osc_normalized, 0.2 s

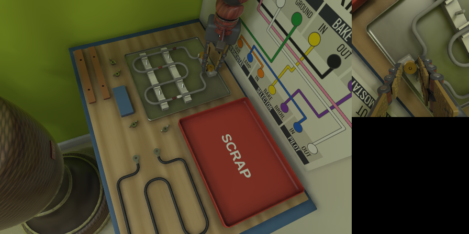R 776 121 64, 0 -1 -100, -89 45 -1, 30. Camera 473 -305 651, 19 41 -89, 95 -30 7

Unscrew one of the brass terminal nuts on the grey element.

[0.002, -0.001, -0.006, 0.011, -0.010, -0.004, 0.74]
